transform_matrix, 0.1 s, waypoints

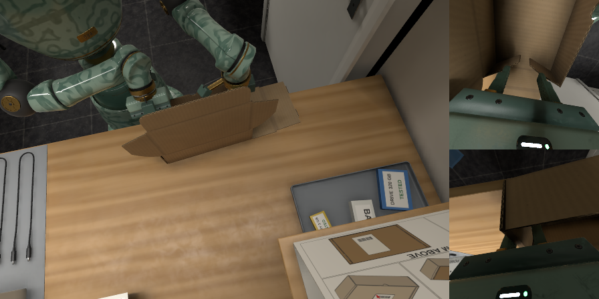R 479 3 839, 47 -19 -86, 36 93 -1, 27. L 578 216 882, 1 0 -100, -89 45 -1, 57. Base. Camera 879 -13 1578, -30 16 -94, 61 79 -6
right matrix: -0.805 0.359 0.473 0.479 0.305 0.933 -0.189 0.003 -0.510 -0.008 -0.860 0.839; gripper: 0.027
left matrix: -0.446 -0.895 0.013 0.578 -0.895 0.446 0.000 0.216 -0.005 -0.012 -1.000 0.882; gripper: 0.057
base: 0.000 0.000 0.000

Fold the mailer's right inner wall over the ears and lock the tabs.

right matrix: -0.806 0.360 0.469 0.479 0.302 0.933 -0.197 -0.001 -0.509 -0.017 -0.861 0.839; gripper: 0.024
left matrix: -0.452 -0.892 0.000 0.576 -0.892 0.452 0.009 0.217 -0.008 0.004 -1.000 0.875; gripper: 0.059
base: 0.000 0.000 -0.001
